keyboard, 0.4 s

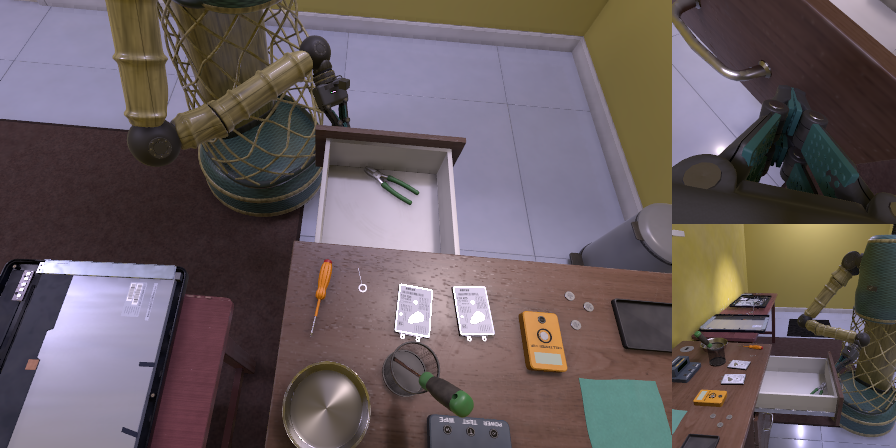R 62 847 733, 39 63 -67, -87 0 -50, 0. Camera 916, 4 89 46, 100 -4 0

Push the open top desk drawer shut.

> a6 r1 s72
